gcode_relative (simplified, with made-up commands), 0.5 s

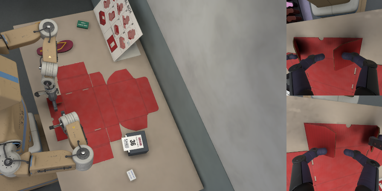R 294 -65 51, -1 27 -96, 0 96 27, 40, tips 0 -26 132, 0 31 131. L 264 61 52, 1 -27 -96, -1 96 -27, 41, tips 0 27 130, 0 -31 130. Base. Camera 234 -587 1760, 29 30 -91, 93 -32 19

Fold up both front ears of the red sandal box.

T1 G91 G1 X0.0 Y14.6 Z-22.5 A5.0 B0.0 C0.1 S47.1
T1 M100 (thumb) 0.0 -4.9 -0.6
T2 G91 G1 X0.4 Y-14.2 Z-23.1 A-4.6 B0.1 C-0.1 S48.0
T2 M100 (thumb) 0.0 3.7 1.4
